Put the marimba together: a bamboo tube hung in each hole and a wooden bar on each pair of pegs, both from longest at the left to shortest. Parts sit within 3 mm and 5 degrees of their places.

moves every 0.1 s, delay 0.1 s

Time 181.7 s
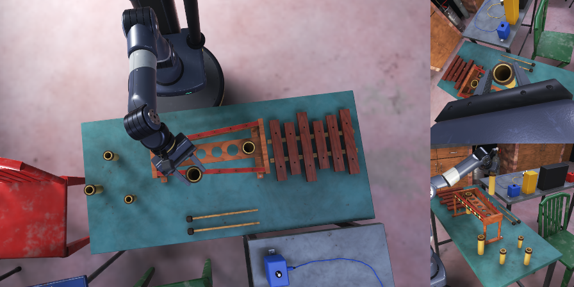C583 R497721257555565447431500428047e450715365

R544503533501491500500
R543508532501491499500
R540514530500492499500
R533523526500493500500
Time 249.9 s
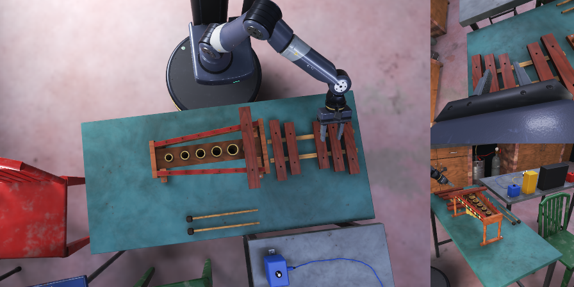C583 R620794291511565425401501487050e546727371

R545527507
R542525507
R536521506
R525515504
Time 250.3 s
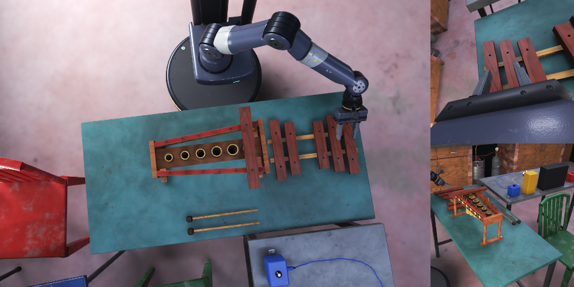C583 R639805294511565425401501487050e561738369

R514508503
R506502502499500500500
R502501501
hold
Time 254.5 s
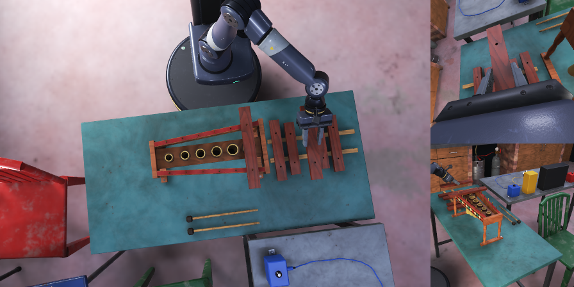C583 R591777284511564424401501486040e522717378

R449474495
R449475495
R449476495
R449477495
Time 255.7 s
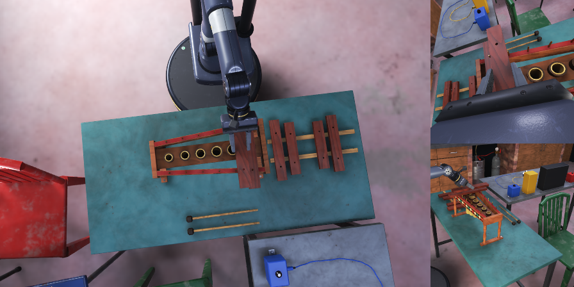C583 R525758276511564424401501486040e502714403

R491508499
R497508500
R499505500
R500502500
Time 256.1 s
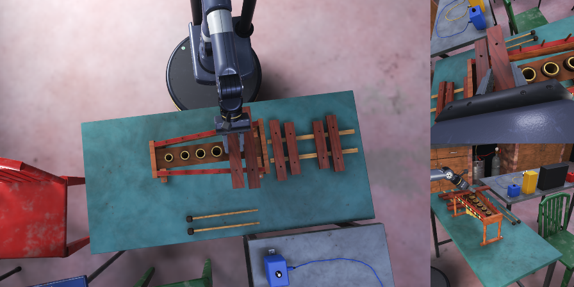C583 R522762276511564424401501487040e502714403

hold
hold
hold
R499501500
R499503500
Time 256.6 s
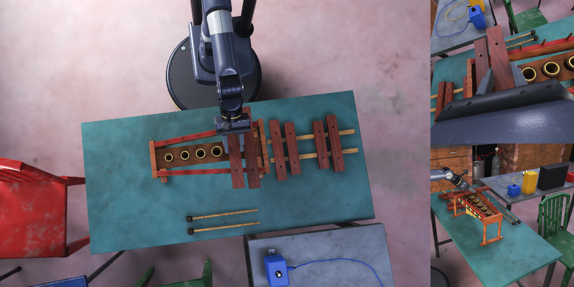C583 R522762276511564424401501487040e502714403

R499504500
R500504501
R500504501
R499505500
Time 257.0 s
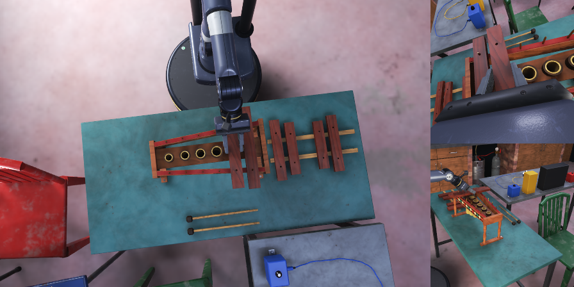C583 R522764276511564424401501487040e503714403

R499505500
R500505500
R500505500
R499504500
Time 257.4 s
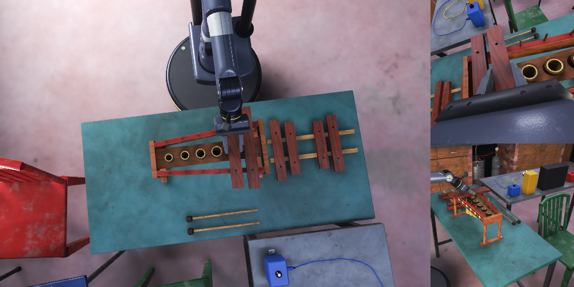C583 R522767275511564424401501487040e503714402

R499504500
R499505501
R500505501
R500505500
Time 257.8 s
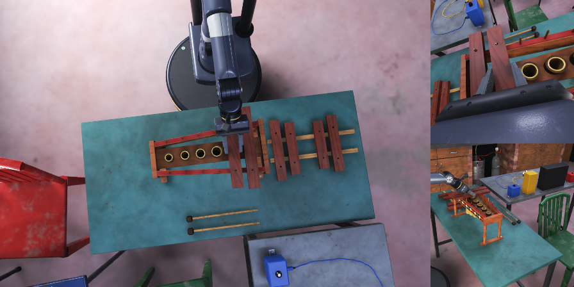C583 R522769276511564424401501487040e503714402

R500504500
hold
hold
R500499500
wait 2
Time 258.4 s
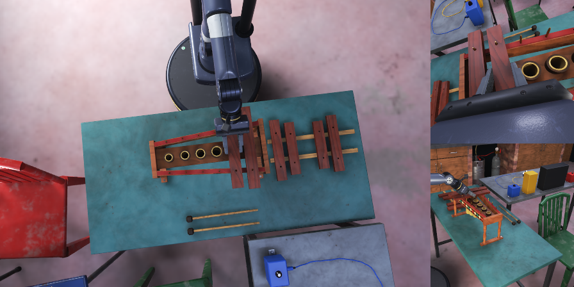C583 R522770275511564424401501487040e503714401

hold
R499500500500500500514
R499500500500500500508
hold
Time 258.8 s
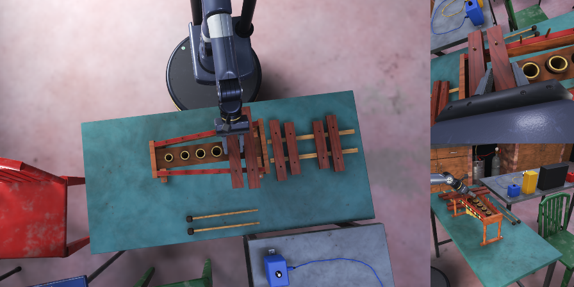C583 R522770275511564424401501487048e503714401

hold
R500497500
R499491501
R501485501
R505482501
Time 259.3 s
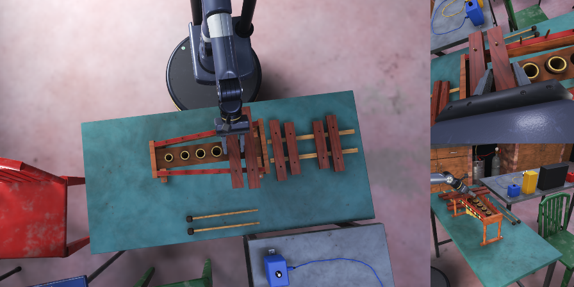C583 R522768276511564424401501487048e503714402

R515483502
R529486505501500500500
R541489508501500500503
R546494509501500500500
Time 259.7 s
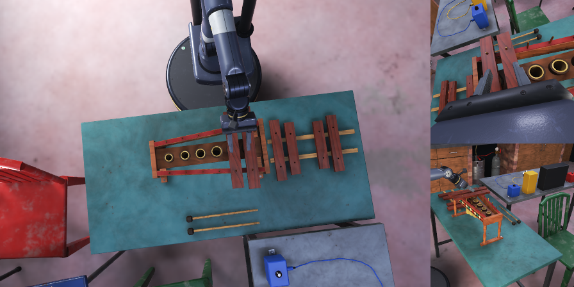C583 R529761277511564424401501487048e502714402

R549498509501500500500
R549503508
R548508508501500500500
R544517508
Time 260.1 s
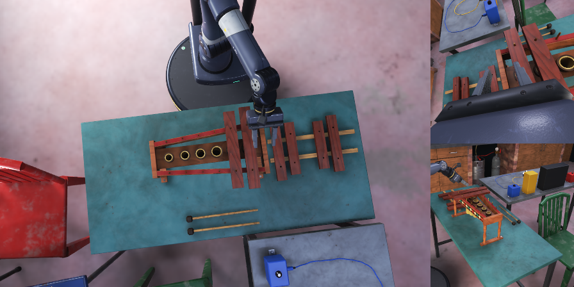C583 R550761281510565425401501487051e501714397

R538526507501499499500
R530536506501499499500
R521543504
R512547503
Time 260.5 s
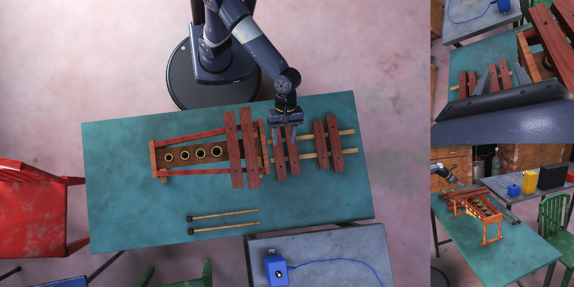C583 R567772284510567426401501487051e507714389

R506550502
R502550501
R500548501
R499541501
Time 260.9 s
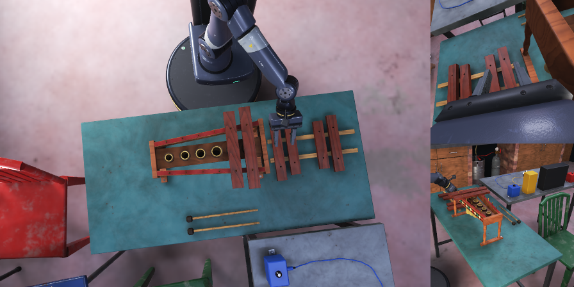C583 R571793285510567426401501487051e514715382

R499532501
R499520501
R499510500
R499504500
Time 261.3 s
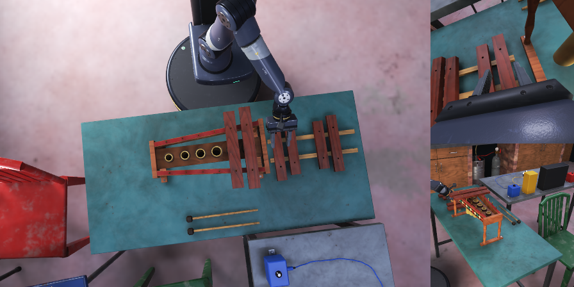C583 R571808285510567426401501487051e519716377

R499502500
hold
hold
hold
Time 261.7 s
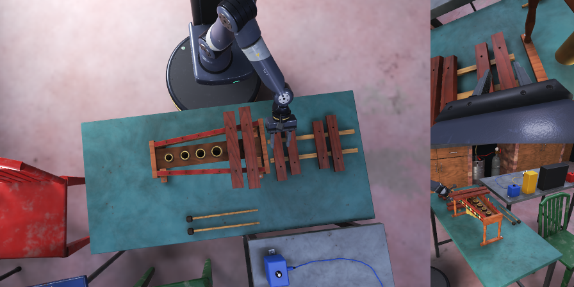C583 R571809285510567426401501487051e520717376

R500505494
R500512488
R500517488
R500517492
R500515496
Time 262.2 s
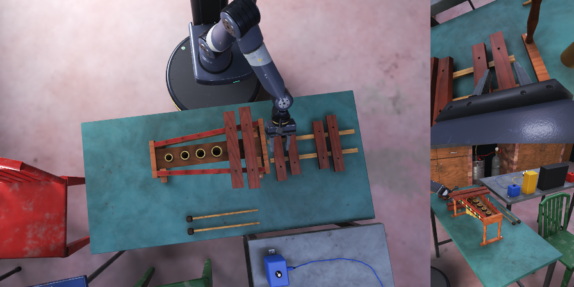C583 R571814281510567426401501487051e523718371

R500512499
R500507500
hold
hold
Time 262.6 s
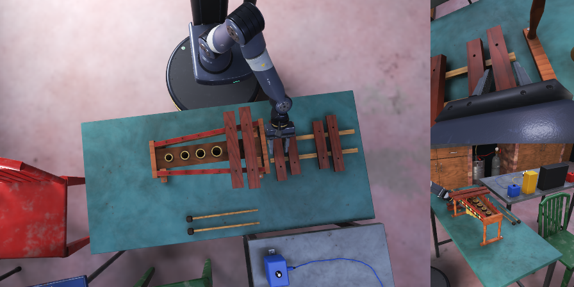C583 R572819280510567426401501487051e526720368

R499499501500500500460
R499499501500500500460
R499499500500500500460
R499500500500500500460
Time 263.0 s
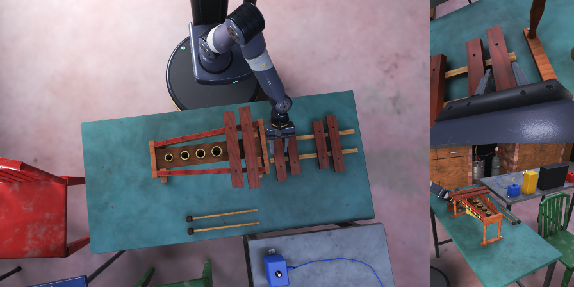C583 R572819280510567426401501487040e526720368

hold
hold
R499492500
R499483500
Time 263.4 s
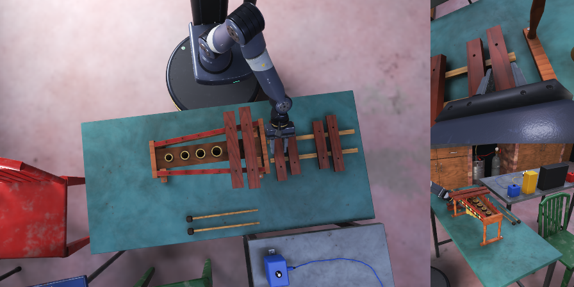C583 R572819280510567426401501487039e526720368

R499473500
R499466500
R498457500
R498450500
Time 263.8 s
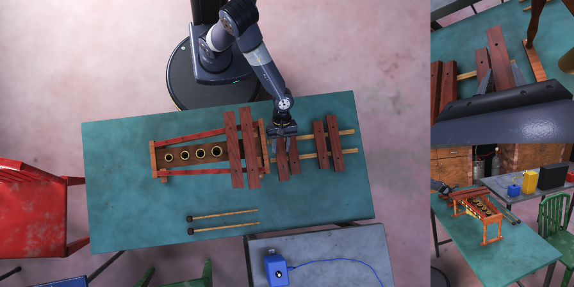C583 R571804280510567426401501487039e519717375

R495446500
R493447499
R490449498
R486449498
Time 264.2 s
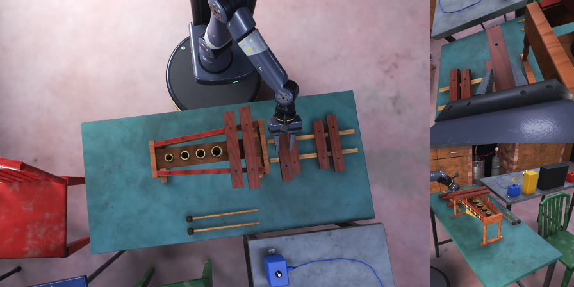C583 R569784280510567426401501487039e513715382

R480450499
R475454498
R468460497
R460468496
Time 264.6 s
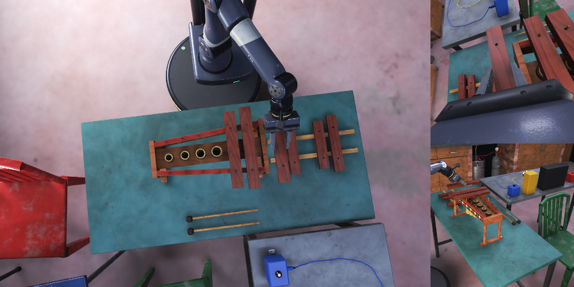C583 R560764279511567426401501487039e506714390

R455477496
R451484496
R448490496
R449495496
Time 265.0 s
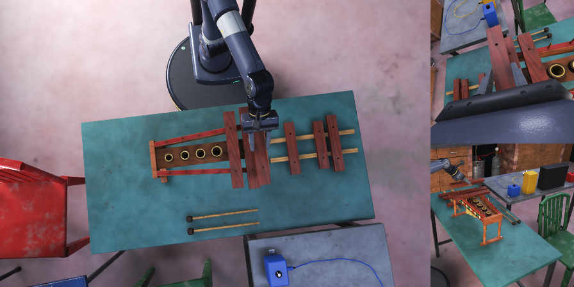C583 R540755277511567426401501486039e502714397

R449499496
R449502496
R452507496
R459511497
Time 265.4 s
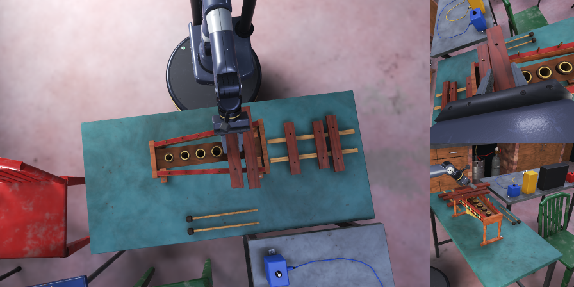C583 R515755275511566426401501487039e503714402

R473514498
R485515499
R495512500
R499508501
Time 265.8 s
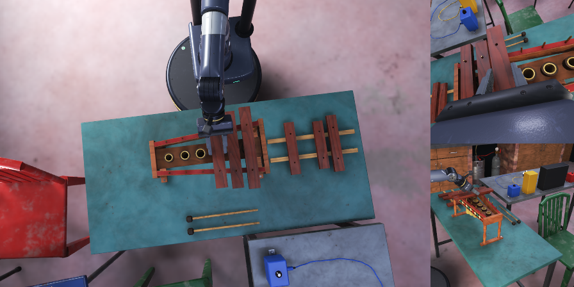C583 R508761274510566426401501487039e504714401

R500504500
hold
hold
hold
R499501501
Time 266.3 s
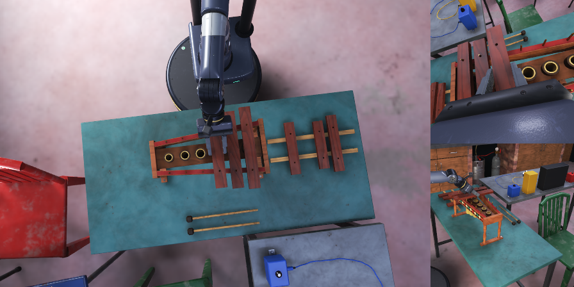C583 R508763274510566426401501487039e504714401

R499503500
R499504500
R499505500
R499505500
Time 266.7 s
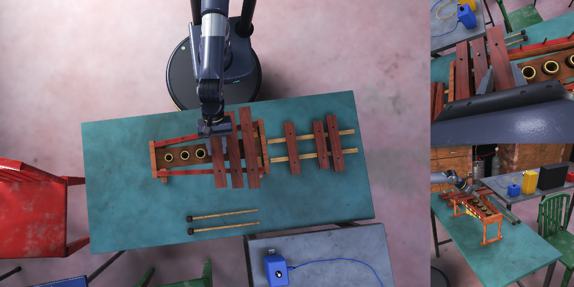C583 R507764274510567426401501487039e504714401

R499504500
R499504500
R499505500
R499506500
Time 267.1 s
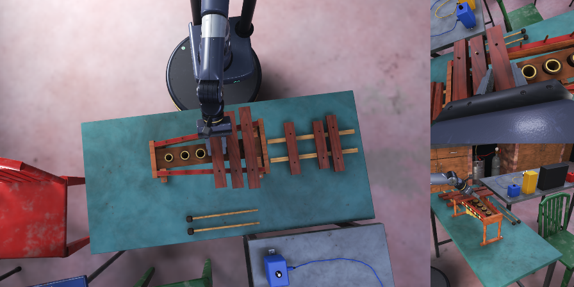C583 R507766274510566426401501487039e504714400

R499506500
R499505500
R499505500
R499505500
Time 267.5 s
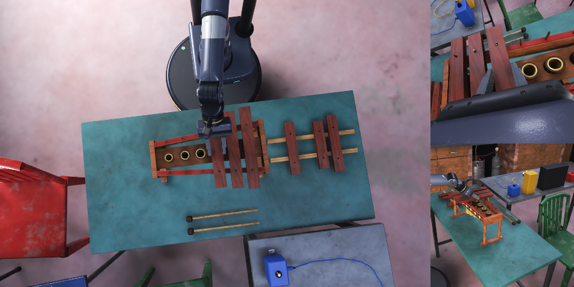C583 R507769274510566426401501487039e504714400

R499505500
R499504500
hold
hold
R499500500
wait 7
R499500500500500500514
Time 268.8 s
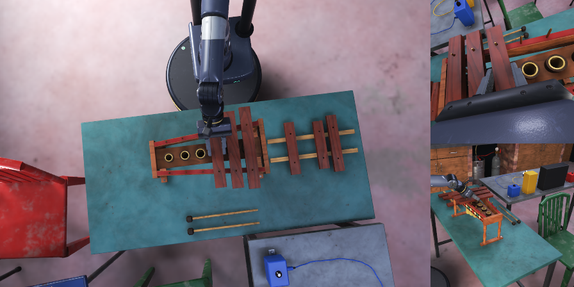C583 R507770274510566426401501487039e504714400

R499500500500500500508
hold
hold
R500498500
